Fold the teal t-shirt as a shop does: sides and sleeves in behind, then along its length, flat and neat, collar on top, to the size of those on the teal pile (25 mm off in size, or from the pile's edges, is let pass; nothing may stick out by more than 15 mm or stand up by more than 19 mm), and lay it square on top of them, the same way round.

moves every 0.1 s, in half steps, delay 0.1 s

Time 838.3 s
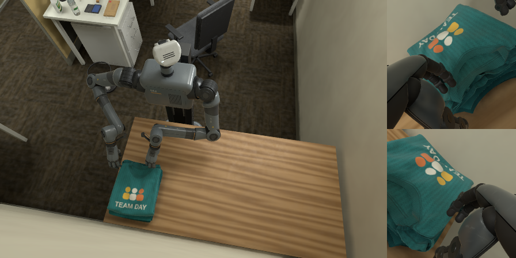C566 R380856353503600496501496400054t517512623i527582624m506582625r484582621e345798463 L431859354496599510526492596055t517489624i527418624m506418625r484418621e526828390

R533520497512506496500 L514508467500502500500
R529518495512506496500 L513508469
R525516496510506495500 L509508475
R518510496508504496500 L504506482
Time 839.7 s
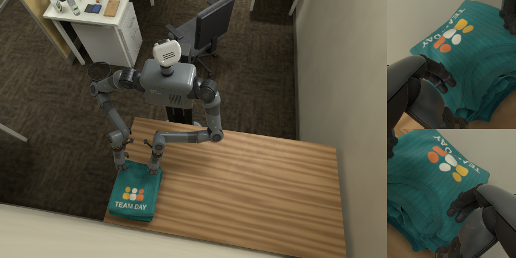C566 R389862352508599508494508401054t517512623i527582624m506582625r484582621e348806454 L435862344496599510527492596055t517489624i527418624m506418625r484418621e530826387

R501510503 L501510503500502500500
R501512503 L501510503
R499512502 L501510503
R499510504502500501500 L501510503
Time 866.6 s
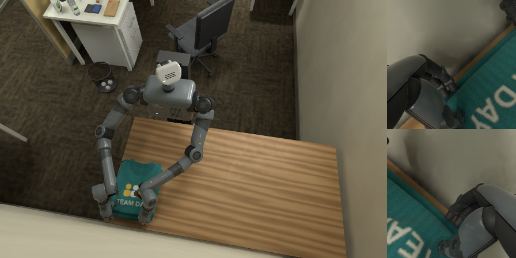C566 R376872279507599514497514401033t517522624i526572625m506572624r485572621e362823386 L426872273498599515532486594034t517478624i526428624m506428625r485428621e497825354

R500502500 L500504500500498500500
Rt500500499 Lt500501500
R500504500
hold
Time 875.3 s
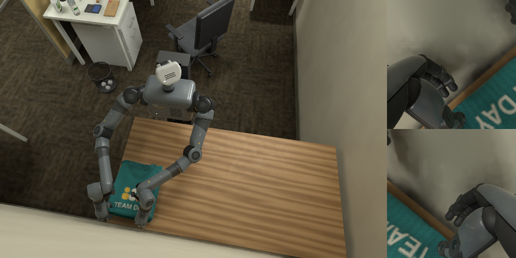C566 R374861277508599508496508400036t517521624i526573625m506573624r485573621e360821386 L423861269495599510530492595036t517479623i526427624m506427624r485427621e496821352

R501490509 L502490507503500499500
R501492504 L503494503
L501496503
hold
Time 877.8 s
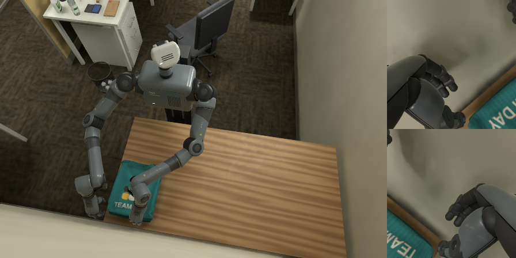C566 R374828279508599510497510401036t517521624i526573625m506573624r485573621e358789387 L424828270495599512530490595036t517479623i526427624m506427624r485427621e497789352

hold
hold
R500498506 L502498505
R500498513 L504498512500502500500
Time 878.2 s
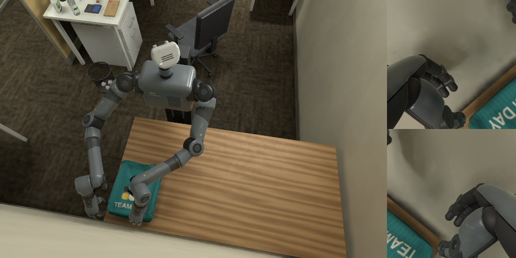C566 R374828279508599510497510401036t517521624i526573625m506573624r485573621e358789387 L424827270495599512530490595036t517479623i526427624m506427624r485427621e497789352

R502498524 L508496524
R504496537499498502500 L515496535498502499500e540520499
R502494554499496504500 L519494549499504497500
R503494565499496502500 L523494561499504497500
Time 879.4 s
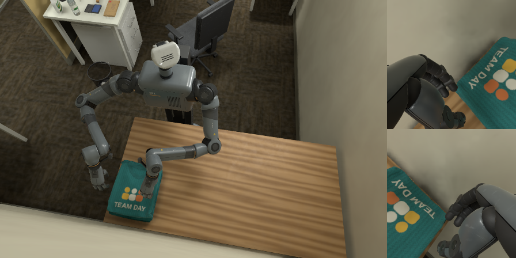C566 R375825316502600506504506400036t517521624i526573625m506573624r485573621e341790419 L437825306500600508538493592036t517479623i526427624m506427624r485427621e522806360

R502494571499496502500 L525494568499504497500e541506515
R503494569499496502500 L525494566499504497500
R502494560499496502500 L522494557499504497500
R502496549499498502500 L517496546
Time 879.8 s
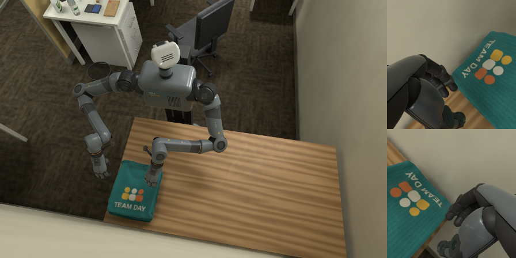C566 R376823332500600506507506400036t517521624i526573625m506573624r485573621e337784434 L442823320501600506541494591036t517479623i526427624m506427624r485427621e531808364

R499498534 L512498532500502500500
R500500519502498501500 L507500517
R499500508 L504500508501502498500
R499500502500500500500 L501500503
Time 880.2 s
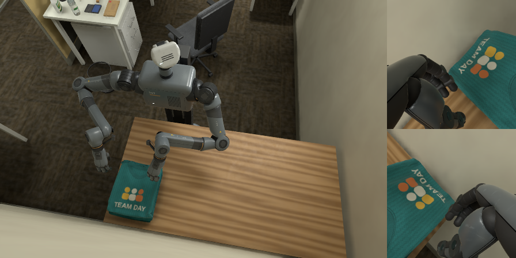C566 R376823338499600506509506401036t517521624i526573625m506573624r485573621e336781442 L445823326502600505542495591036t517479623i526427624m506427624r485427621e534810367

hold
hold
hold
hold
R501504503t500496500i500504499m500504500r500505500 L499504502t500505500i500495500m500495500r500495500
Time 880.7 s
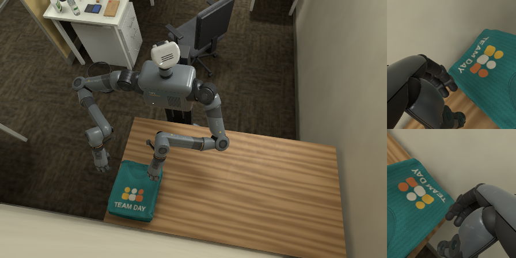C566 R376823338499600505508505400036t517521624i526573625m506573624r485573621e336781442 L445823326503600505542494590036t517479623i526427624m506427624r485427621e534810367

R505510504500502500500t500491500i501509499m500509500r499510500 L496510505500498500500t500509500i501491500m500491500r499491500
R507518509501504498500i501508500 L493520513502496501500
R511528512503504499500 L491528518503494503500
R514540515503506497500 L488538521503494503500
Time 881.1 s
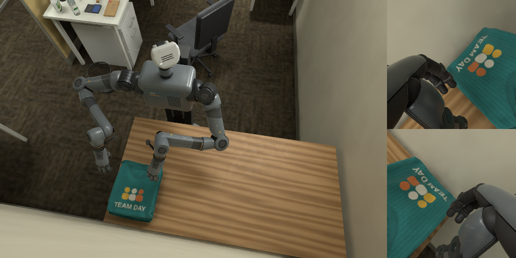C566 R377826340500600506506506400052t517513624i527581625m506581624r484582621e336782443 L444826328502600506540494591052t517487623i527419624m506419624r484419621e534811368

R517548519503506497500t500499500 L487546525502494501500
R517554519503506497500 L487552525502492501500
R517554519501506498500 L485552524503492503500
R515556518501508498500 L488554523503494503500
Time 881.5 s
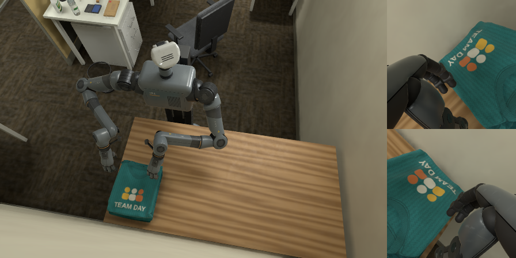C566 R380836343503600508502508400054t517512624i527582625m506582624r484582621e338787445 L441836333500600508536492593053t517488623i527418624m506418624r484418621e533815372

R516556516501506498500 L490554522501494503500
R516556516501504496500 L491556520501494503500e502514518
R514556514501504496500 L490556518501496503500e503512516
R512558513501504498500 L492556516501496503500e502512520
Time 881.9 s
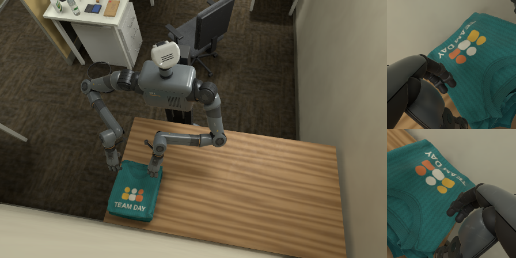C566 R384849347506599509498509400054t517512624i527582625m506582624r484582621e341793448 L438849338498600509532492595053t517488623i527418624m506418624r484418621e533819377

R512558513500504500500 L492556516501496503500
R513556511498504499500 L493556514501496503500
R512554508499504497500 L494554511
R508548507 L497548509500498500500
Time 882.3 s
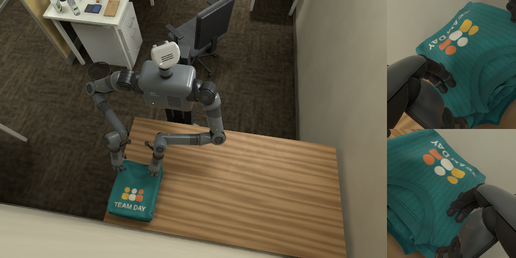C566 R386861349507599508495508400054t517512624i527582625m506582624r484582621e345800451 L436861341496599510529491595053t517488623i527418624m506418624r484418621e533822381

R506538506 L498538506500498500500
R505526504500502500500 L498528506
R502514501 L499516504499498502500
R500506500 L500506500
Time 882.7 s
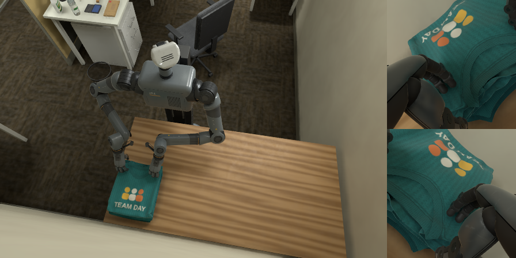C566 R388868350507599508494509401054t517512624i527582625m506582624r484582621e348804452 L436869342496599510528491596053t517488623i527418624m506418624r484418621e532824384

hold
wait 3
L500500500
R500502500 L500504500
R500506500 L500506500
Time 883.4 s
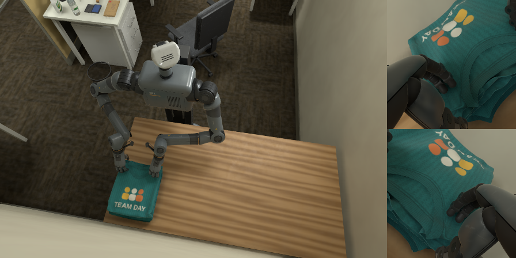C566 R388869350507599508494509401054t517512624i527582625m506582624r484582621e349805452 L436869342495599510527492596053t517488623i527418624m506418624r484418621e532824384

R502506501 L499508502
R502504501
L500502500
R500502500
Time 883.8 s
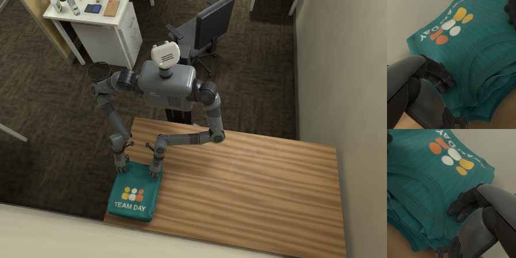C566 R388870350507599508494509401054t517512624i527582625m506582624r484582621e349805452 L436870342495599510527492596053t517488623i527418624m506418624r484418621e532824385

hold
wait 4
L500502500
hold
L500502500
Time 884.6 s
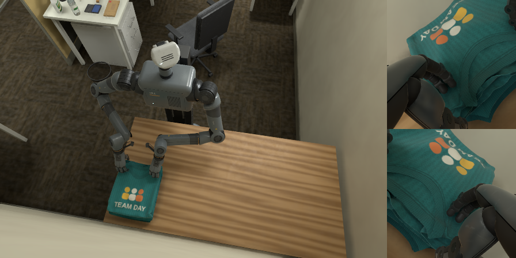C566 R388870350507599508494509401054t517512624i527582625m506582624r484582621e349805452 L436871342495599510527492596053t517488623i527418624m506418624r484418621e532824385

R500502500m500501501r500499500 L500502500
L500504500
hold
L499502502
L499502502
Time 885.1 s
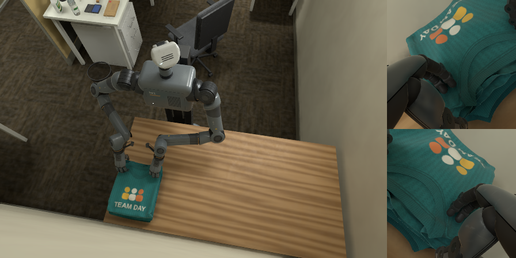C566 R388870350507599508494508401054t517512624i527582625m506582625r484582621e349805452 L436871342495599510527492596053t517488623i527418624m506418624r484418621e532824385

hold
R501502503m500501500 L502502501
R501502504 L501502504i500500501m500500501
R502500507m500500499r500501500 L502502507
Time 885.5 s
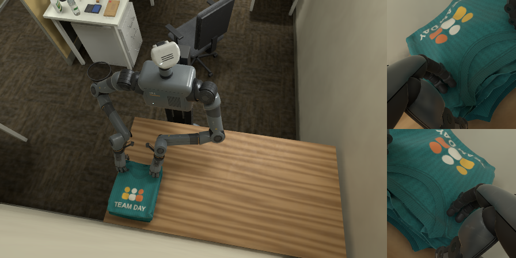C566 R388870351507599508494508401055t517512624i527582625m506583625r484582621e349805452 L436871342495599510527492596054t517488623i527418624m506418624r484418621e532824385

R502500507 L501502509
R501502509 L501502509
R501502509 L501502509
R500500506r500499500 L501502509
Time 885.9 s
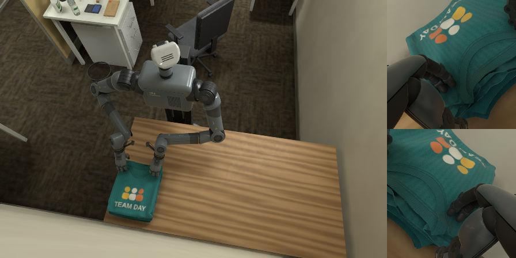C566 R388870352507599508494508401055t517512624i527582625m506583624r484583621e349805454 L436871344495599509527492596055t517488623i527418625m506417625r484418621e533824386

R500500506 L502502507i500500499
R502500507 L502502507
R501500509 L502502507m500502499
R501500509 L501500509
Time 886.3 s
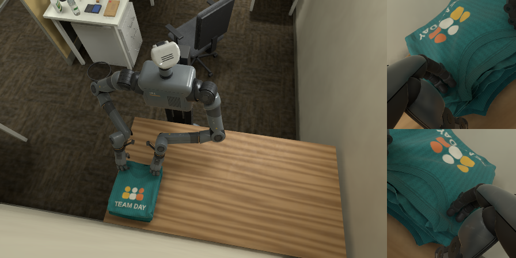C566 R388870354507599508494508401055t517512624i527582625m506583624r484582621e349805455 L436871345495599510528492596055t517488623i527418624m506417625r484417621e533825386

R502502507m500499501 L501500509
R502500507 L502500507
R502500507 L502500507
R500500506m500499500 L502502507r500501501
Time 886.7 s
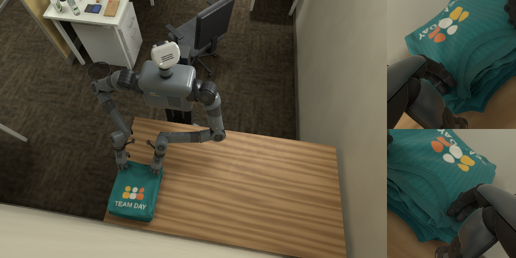C566 R389870355507599508494508401054t517512624i527582625m506582625r484582621e349804456 L437871347495599510528492596054t517488623i527418624m506418624r484417621e534825387

Li500501500
Rr500499500 Li500501501
Lm500501501r500501500
hold
Lr500501499
hold
Rm500499499 Lm500500499
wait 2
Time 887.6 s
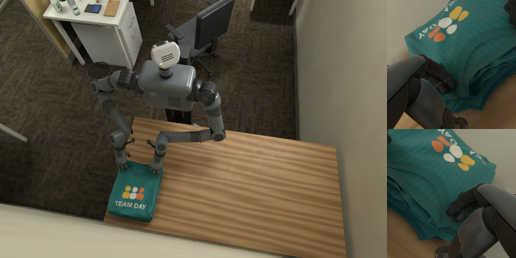C566 R389870356507599508494509401054t517512624i527582625m506582624r484582621e349804457 L437872348495599510528492596054t517488623i527418625m506418624r484418621e534825388

hold
Li500501499
hold
Lm500499501
Rm500500501r500501500
hold
L500500500i500499500
hold
hold
hold
Rm500500499
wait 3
Lr500500501
hold
hold
Rm500500501
Lm500500499
R500502500 Lr500501499
L500502500
R502502501 L500504500
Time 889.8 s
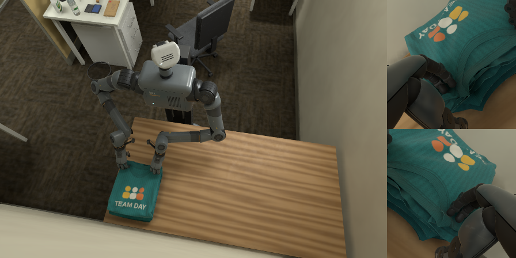C566 R389870356507599508494509401054t517512624i527582625m506582625r484583621e349804457 L437872348495599510528492596054t517488623i527418624m506418624r484418621e534825388

hold
R500502500r500499500 Lm500500501
R500504500 Li500500501
hold
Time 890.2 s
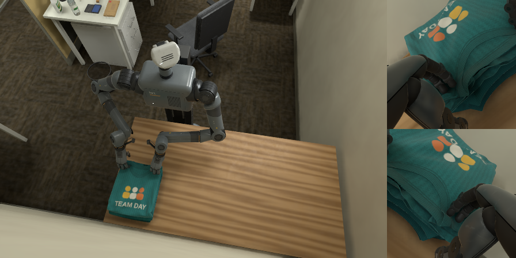C566 R389871356507599508494508401054t517512624i527582625m506582625r484582621e350804457 L437872348495599510528492596054t517488623i527418624m506418624r484418621e534825388

Rm500500499 L499504502r500499500
R501502503
R501502504 L501502504
R500502506 L502502507
R500502506m500499500 L501504509r500501500
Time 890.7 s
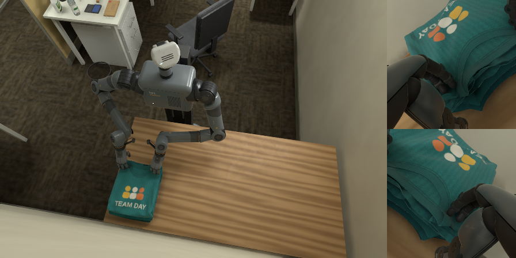C566 R389871356507599508494508401055t517512624i527582625m506583624r484582621e350804457 L437872348495599509527492596054t517488623i527418625m506418625r484417621e534825388

R502500507 L501504509i500500499
R502500507m500498501 L501502509
R502502507 L501502509m500502500r500501501
R502502507 L501504509
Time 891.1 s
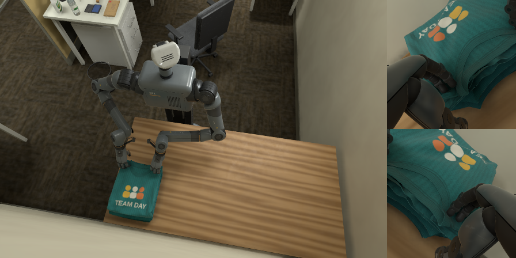C566 R389871357507599508494508401055t517512624i527582625m506583624r484582621e350804459 L437872349495599509527492596055t517488623i527417624m506417625r484417621e534825389

R501502509 L501504509r500502500
R501502509m500497500 L501502509i500501500r500502500
R502502507 L503502510m500503500r500502500
R502502507 L503504510
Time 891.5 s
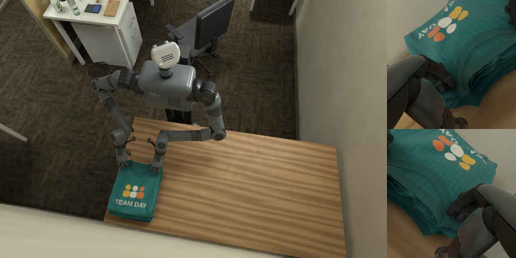C566 R389871359507599508494508401055t517512624i527582625m506583625r484582621e350803460 L437872350495599509527493596055t517488623i527417624m506417625r484417621e534826389

R502502507 L502504507r500502500
R501502504m500497499
Li500501501
Rm500497499
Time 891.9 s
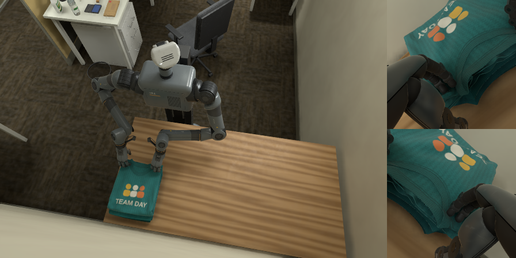C566 R389871360507599508494508401054t517512624i527582625m506582625r484582621e350803461 L437872351495599509528493596054t517488623i527418624m506418625r484418621e535826390

hold
Rm500498500 Li500501500m500503499
Lr500501499
hold
Rm500499500 Lm500501500
Rr500500501
Li500501499
Lm500500501
Rm500499501
Rr500500499 Li500501500
Lr500501501
Lm500499500
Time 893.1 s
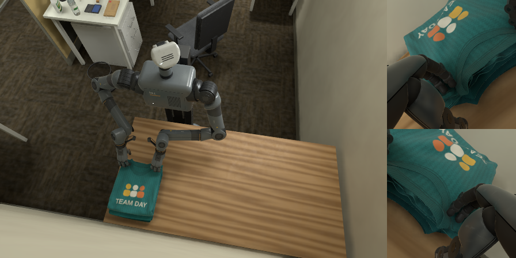C566 R389871360507599508494508401054t517512624i527582625m506582625r484582621e350803461 L437872352495599509528492596053t517488623i527418624m506419625r484418621e535826390

hold
R500502500t500504500i500496500m500495500r500496500 Lt500496500i500505500m500504500r500504500
R499502497t500505500i500495500m500494500r500495500 L501502498t500495500m500505500r500505500
R499502496t500505500i500495500r500495500 L499502496t500495500i500505500m500505500r500505500
R499502496t500504500i500495500m500494499r500495500 L499502496t500496500i500505500m500505500r500505500
R499502496500500500500t500504500i500495500m500494499r500495500 L499502496t500496500m500505500r500506500
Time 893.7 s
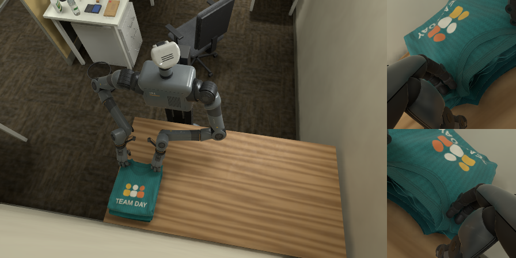C566 R389871359507599508494508401046t517516624i526578625m506578625r485578621e350803460 L437872351495599509528492596046t517484623i526423624m506422625r485423621e535826390

R499502496t500504500i499495500m500494500r500495500 L499502496i500504500m500505500r500506500
R498502493t500504500i499494500m500495500r500495500 L499502496500500500500t500497500i500504500m500505500r501506500
R498500493498500499500t500504500i499494500m500495500r500495500 L499502496t500496500i500504500m500505500r501506500
R499500496t500504500i499494500m500495500r500495500 L500502494t500496500i500504500m500505500r501506500
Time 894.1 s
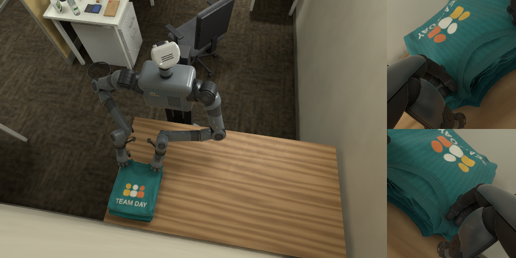C566 R389871358507599508494508401036t517520624i526572625m506573625r485572621e350804459 L437872350495599509528492596037t517480623i526427624m506427625r485429621e534826389

R499502496t500504500i499494500m500495500r500495500 L498502493t500496500i500504500m500505500r501506499
R498502495t500504500i499494500m500495500r500495500 Lt500496500i500504500m500505500r501506499
R498500495t500504500i499493500m500494500r500495500 L499500496t500496500i500504500m500505500r501506500
R498500495t500505500i499493500m500494500r500495500 L500500494498500499500t500496500i500504500m500505500
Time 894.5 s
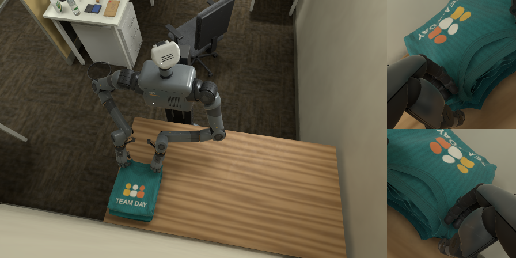C566 R389871357508599507494507400025t517525624i525564625m506567625r486566621e350804458 L437872349495599509528492596027t517476623i525432624m506432625r486436621e534826389

R498502493t500504500i499493500m500494500r500495500 L498502493t500496500i500504500m500505500r500505500
R500502494498500499500t500505500i499493499m500494499r500495500 L498502495t500496500i500504500m500505500r501506500
R499500496t500505500i499492499m500494499r500495500 L500500494499500502500t500496500i500504500m500505500r501506500
R498500495t500505500i499493500m500494500r500495500 L500500494t500496500i500504500m500505500r501506500
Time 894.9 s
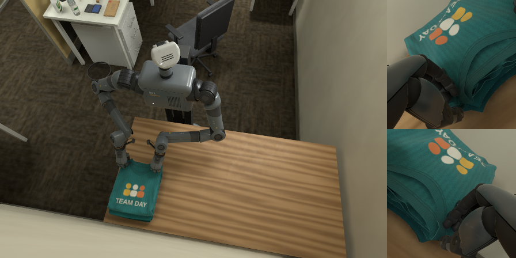C566 R389871355508600506494507400012t517530624i524556625m506561625r486560621e350805457 L437872347496600508528493596017t517471624i525438624m506438625r487443621e533825388

R498500493t500505500i499494499m500495500r500495500 L499500496t500496500i500504500m500505500r501506499
R500500494t500505500m500495500r500495500 L498500495t500495500i500504500m500505500r501506499
R499502496t500505500m500495500r500495500 L498502493t500495500i500504500m500506500
R499502496t500506500m500495500r500495500 Lt500495500i500504500m500506499
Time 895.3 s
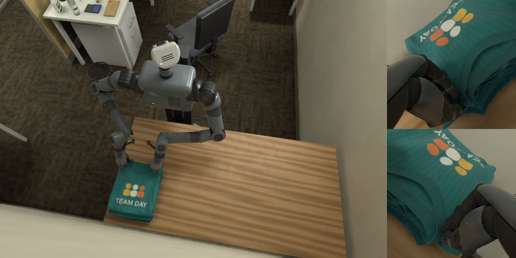C566 R388871354508600506494506400000t517535624i524547624m506554625r487554621e350805457 L436872346495600508528494596006t517466624i524443624m506444625r487450621e533825388

R499500497498500499500t500508499m500494500r500495500 L501500498t500495500i500504500m500506499
Rt500509499 Lt500495500i500504501m500505500
Rt501510499i500499500m500499500 Lt500494500i500505500
Rt502519493i499491496m500496497 Lt500493499i500506499m500504499
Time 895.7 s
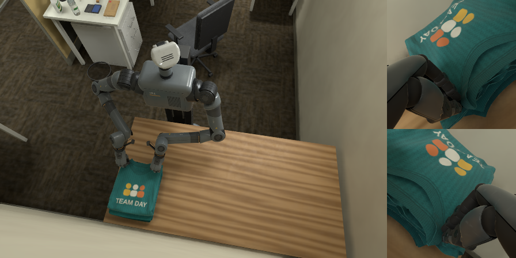C566 R388871353508600505494506400000t516538625i524549624m506548625r487548621e350805456 L436872345495600508528494596000t517462624i524447625m506449626r487452620e533825387

Rt504531486i499483492m500491495 Lt500492499i500504499
Rt506536480i498478489m500488493 Lt502482493i499509496m500508496
Rt506534482m500489494 Lt504469486i499516493m500511494
Lt505463480i498520490m500514492
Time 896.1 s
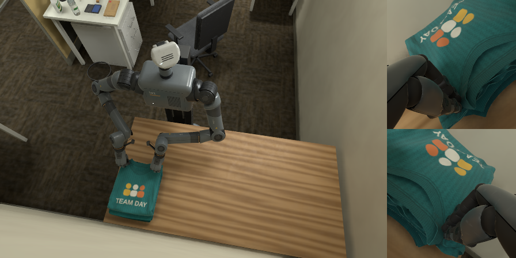C566 R388871353508600505494506400000t515544624i524550625m506549625r487548621e350805456 L436872345495600508528494596000t517461625i524451624m506449626r487452620e533825387

Lt505464481
hold
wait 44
R500496500 L501498498
R501492498499500502500 L501494498
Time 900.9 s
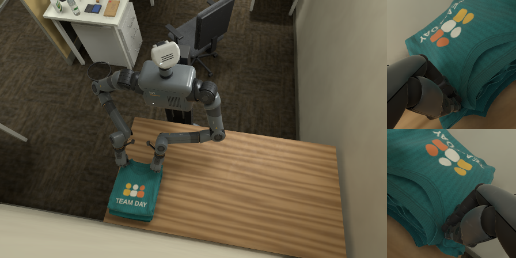C566 R388871353508600505494506400000t515544623i524550625m506549625r487548621e350805456 L436872345495600508528494596000t516459624i524452624m506449626r487452620e533825387

R501490498 L501490498
R501490498499502502500 L500490500
R500494500
hold
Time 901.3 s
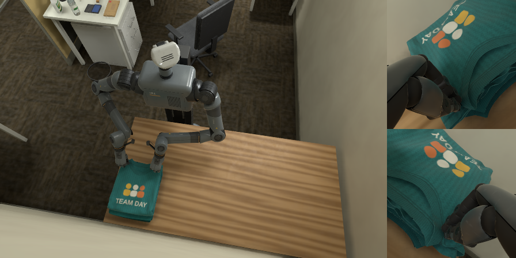C566 R388869353507600505493505400000t515544623i524550625m506549625r487548621e350805456 L436870345495600508528493596000t516459624i524452624m506449626r487452620e533825387

L498498499501500498500
hold
R500500500 L500500500
hold
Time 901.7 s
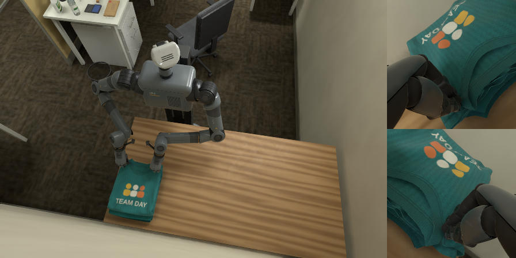C566 R388869353507600505493505400000t515544623i524550625m506549625r487548621e350805457 L436870345496600509528493596000t516459624i524452624m506449626r487452620e533825387

hold
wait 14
R499498497t506528485i499482491m500491495r500501500 L499498496498500499500t505469484i499516492m500512493r500499501
R498494493501500503500t503511494i500495497m500503499r499508500 L499494491t502486493i500503498m500501496r499491501
R497492484t502491499i501510500m500509499r499515500 L498490487497500497500t501507499i501488500m500488500r499487501
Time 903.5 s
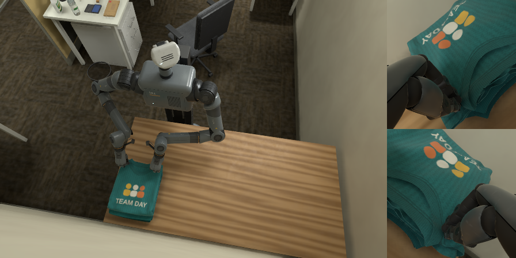C566 R388869353507600505493505400000t515544623i524550625m506549625r487548621e350805456 L436870344496600508528494596000t516459624i524451624m506448626r487451621e533825387

R497490478501498504500t501483500i501515500m500513500r499516500 L497490480497500497500t500515500i502483500m500490498r499485500
R496494475t501484501m500510500 L496492475497500497500t500516500m500487499
R494496475t500490501i501509500m500509500r499506500 L497496473t500510501m500493500r499493499
R494498475 L497500471t500503500r500497500e496492482
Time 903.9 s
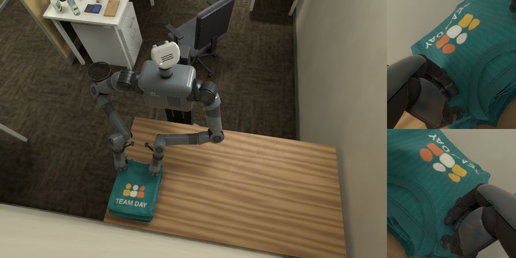C566 R387867348504600505494506400018t517529623i525564625m506562624r486565621e350806452 L436868340498600506527495596021t517472623i525435624m506435624r486436621e531824384

R495500473r500501500 L497502471
R496506475 L498506476
R497510480 L497508480
R498508487 L498508487
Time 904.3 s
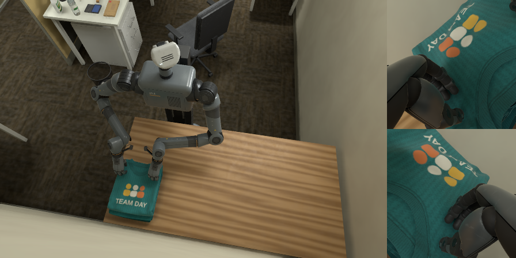C566 R386868343504600505494506400023t517527623i525567624m506566624r486567621e350807447 L435869334498600506528495596024t517473623i525433625m506433625r486433621e530823381

R498508493 L498508493
hold
hold
hold
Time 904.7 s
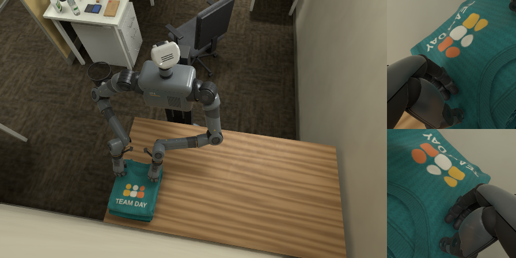C566 R386869341504600505494505400023t517527623i525567624m506566624r486567621e350808445 L435870333498600506528495596024t517473623i525433625m506433625r486433621e529823381

L503500499
hold
L500500500
hold
R500502500 L500502500
L500504500
R500502500
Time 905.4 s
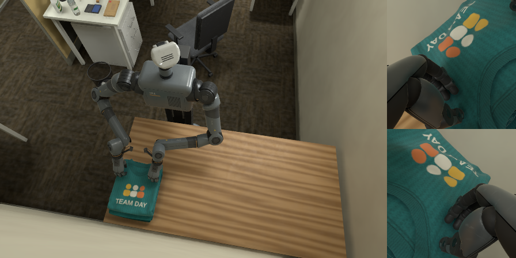C566 R386869341504600505494505400023t517527623i525567624m506566624r486567621e350809446 L435870333498600506527495596024t517473623i525433625m506433625r486433621e529823381

R500502500 L500502500
L500502500
R500502500 L500504500
hold
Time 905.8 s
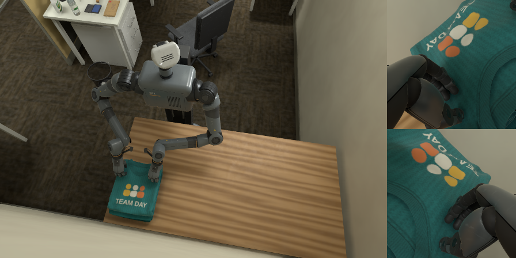C566 R386870341504600505494505400023t517527623i525567624m506566624r486567621e350809446 L435871333498600506527495596024t517473623i525433625m506433625r486433621e529823381

L500502500
R500502500 L500502500m500500499
L500504500
hold
